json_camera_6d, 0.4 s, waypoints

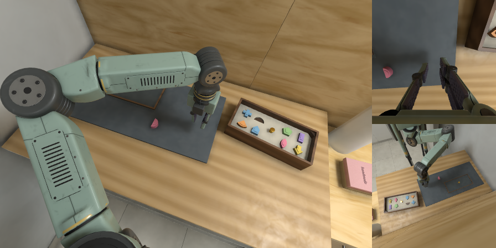R 47 -16 669, -4 49 87, 92 36 -16, 26. Base. Camera 660, 5 -49 -87
{"arm": {"position": [0.047, -0.016, 0.669], "rotation": [0.393, -0.795, 0.462, 0.919, 0.362, -0.159], "gripper": 0.026}, "base": [0.000, 0.000, 0.000]}

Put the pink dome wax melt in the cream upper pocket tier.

{"arm": {"position": [-0.099, -0.023, 0.690], "rotation": [0.366, -0.801, 0.473, 0.929, 0.344, -0.136], "gripper": 0.027}, "base": [0.000, 0.000, 0.000]}
